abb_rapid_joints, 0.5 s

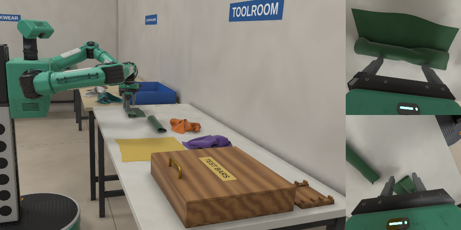R joints 101 23 -96 95 100 -88 9, 587 -49 955, 0 0 -100, -88 48 0, 50. L joints 114 26 -124 96 -70 66 57, 606 127 888, 0 0 -100, -4 -100 0, 110. Torso joints 544. Base. Camera 200 -1978 1378, 32 92 -24, 95 -32 4
T_ROB_R: MoveAbsJ [101.4,23.5,-95.9,94.5,99.9,-87.6,8.9], vmax, fine, tool0;
T_ROB_R: g_MoveTo 49.6;
T_ROB_L: MoveAbsJ [113.6,26.2,-123.9,96.0,-69.6,66.2,56.9], vmax, fine, tool0;
T_ROB_L: g_MoveTo 110.0;
Set_torso [543.6];
Set_base [0.0,0.0,0.0];

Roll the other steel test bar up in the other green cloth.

T_ROB_R: MoveAbsJ [101.3,23.4,-95.9,94.3,99.9,-87.6,8.8], vmax, fine, tool0;
T_ROB_L: MoveAbsJ [111.7,24.5,-123.0,90.0,-68.7,67.5,53.2], vmax, fine, tool0;
Set_base [0.1,-0.1,0.0];
